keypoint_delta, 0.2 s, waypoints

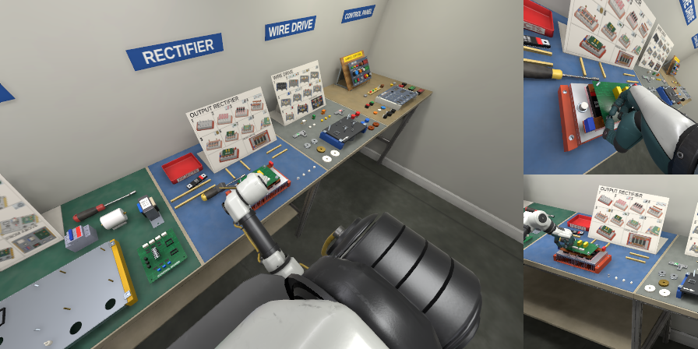R -35 615 451, 1 100 9, 3 -9 100, 0, tips 18 35 106, 19 56 108, 7 43 71, -10 40 63, -21 39 57. Base. Head -39 48. Camera 698, 0 75 67, 100 0 0

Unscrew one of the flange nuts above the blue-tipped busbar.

R502501501498500505490501496t500505498i501494497m500500497r500500497l501500498 B500500500
